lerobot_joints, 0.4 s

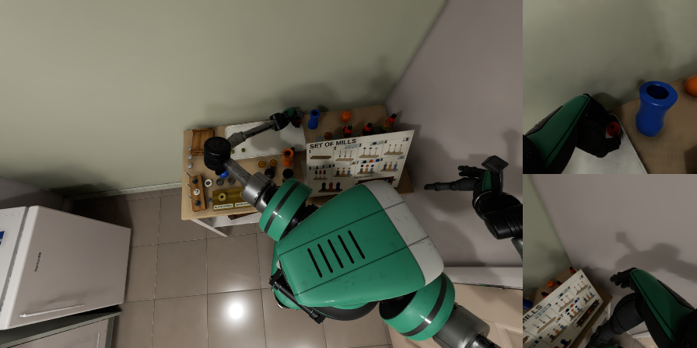R joints 23 133 38 130 130 -65 99, 328 -108 439, 16 52 -84, 87 -47 -13, 96, tips 15 -12 123, 21 106 124, 4 106 125, -13 107 122, -28 104 102. L joints 84 90 -104 103 51 -27 85, 502 448 21, 27 -36 -89, -80 -60 0, 15, tips 15 -25 125, 15 -65 126, 7 -44 74, -10 -41 66, -21 -39 60. Torso joints 278. Base. Camera -104 110 1070, 24 28 -93, 59 -80 -9
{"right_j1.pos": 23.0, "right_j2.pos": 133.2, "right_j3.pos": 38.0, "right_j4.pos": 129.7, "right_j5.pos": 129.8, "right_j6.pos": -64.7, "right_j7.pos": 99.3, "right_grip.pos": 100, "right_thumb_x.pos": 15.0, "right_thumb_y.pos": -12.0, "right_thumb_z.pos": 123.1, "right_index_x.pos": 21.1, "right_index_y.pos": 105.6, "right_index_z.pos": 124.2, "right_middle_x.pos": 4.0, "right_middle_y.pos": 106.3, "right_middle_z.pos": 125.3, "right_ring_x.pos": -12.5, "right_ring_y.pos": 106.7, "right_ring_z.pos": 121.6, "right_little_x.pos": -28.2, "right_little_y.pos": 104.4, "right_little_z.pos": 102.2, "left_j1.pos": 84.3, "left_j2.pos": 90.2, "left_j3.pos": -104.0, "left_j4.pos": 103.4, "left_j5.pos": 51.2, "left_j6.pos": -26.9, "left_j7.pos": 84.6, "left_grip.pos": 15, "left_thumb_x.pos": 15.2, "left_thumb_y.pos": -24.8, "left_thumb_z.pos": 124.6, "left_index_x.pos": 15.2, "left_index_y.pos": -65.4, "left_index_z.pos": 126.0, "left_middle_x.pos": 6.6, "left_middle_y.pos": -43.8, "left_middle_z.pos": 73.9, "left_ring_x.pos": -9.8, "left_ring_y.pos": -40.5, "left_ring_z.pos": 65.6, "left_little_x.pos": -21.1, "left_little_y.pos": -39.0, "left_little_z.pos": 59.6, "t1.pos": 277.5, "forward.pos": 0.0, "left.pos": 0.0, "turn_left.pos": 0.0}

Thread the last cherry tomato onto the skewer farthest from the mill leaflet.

{"right_j1.pos": 23.0, "right_j2.pos": 133.1, "right_j3.pos": 38.0, "right_j4.pos": 129.7, "right_j5.pos": 129.8, "right_j6.pos": -64.7, "right_j7.pos": 99.3, "right_grip.pos": 100, "right_thumb_x.pos": 14.9, "right_thumb_y.pos": -12.0, "right_thumb_z.pos": 123.1, "right_index_x.pos": 21.1, "right_index_y.pos": 105.6, "right_index_z.pos": 124.3, "right_middle_x.pos": 3.9, "right_middle_y.pos": 106.3, "right_middle_z.pos": 125.3, "right_ring_x.pos": -12.6, "right_ring_y.pos": 106.7, "right_ring_z.pos": 121.6, "right_little_x.pos": -28.2, "right_little_y.pos": 104.3, "right_little_z.pos": 102.2, "left_j1.pos": 84.6, "left_j2.pos": 90.5, "left_j3.pos": -103.6, "left_j4.pos": 103.8, "left_j5.pos": 52.1, "left_j6.pos": -27.5, "left_j7.pos": 83.8, "left_grip.pos": 0, "left_thumb_x.pos": 15.2, "left_thumb_y.pos": -32.9, "left_thumb_z.pos": 123.1, "left_index_x.pos": 16.0, "left_index_y.pos": -57.6, "left_index_z.pos": 124.2, "left_middle_x.pos": 6.6, "left_middle_y.pos": -43.8, "left_middle_z.pos": 70.9, "left_ring_x.pos": -9.8, "left_ring_y.pos": -40.5, "left_ring_z.pos": 63.1, "left_little_x.pos": -21.1, "left_little_y.pos": -39.0, "left_little_z.pos": 57.6, "t1.pos": 277.5, "forward.pos": 0.0, "left.pos": 0.0, "turn_left.pos": 0.0}
